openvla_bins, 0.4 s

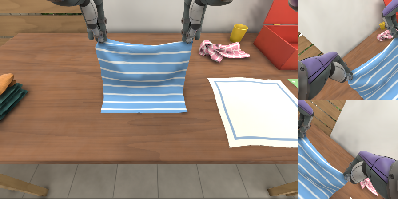R 99 -161 360, -2 55 84, -15 -83 54, 0, tips 14 41 124, 22 48 125, 4 49 125, -13 47 122. L -124 -160 360, 3 55 84, -15 83 -54, 0, tips 16 -43 125, 21 -52 126, 4 -49 127, -13 -47 122. Base. Head 0 49. Camera 350, 0 -66 -75

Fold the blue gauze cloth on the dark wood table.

128 123 161 127 131 131 2 128 128 128 128 128 128 128 128 128 128 128 128 128 123 162 125 125 125 0 128 128 128 128 128 128 128 128 128 128 128 128 128 128 128 128 128
